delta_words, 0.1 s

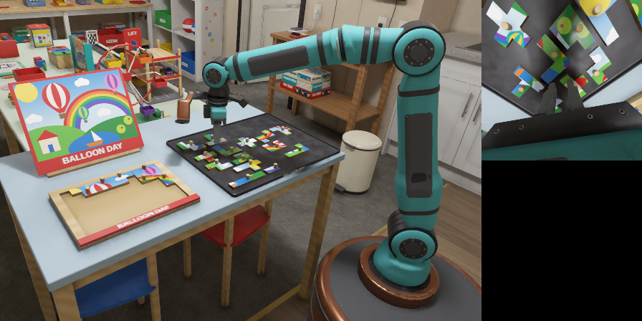R -48 570 1121, -1 100 0, 14 0 -99, 22. Camera 1422, 3 50 86, 100 -6 0

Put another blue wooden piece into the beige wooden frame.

R right 67 down 2 away 54 ccw 11
